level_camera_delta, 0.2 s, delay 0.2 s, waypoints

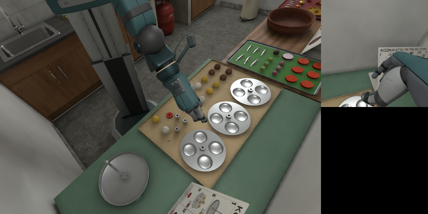R 63 397 275, 46 88 5, 11 0 -99, 24, tips 15 20 124, 15 74 126, 6 44 75. Camera 705, -11 79 60, 99 14 0

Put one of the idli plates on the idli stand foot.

R500540500500500500501t500499500i500500500m500500499
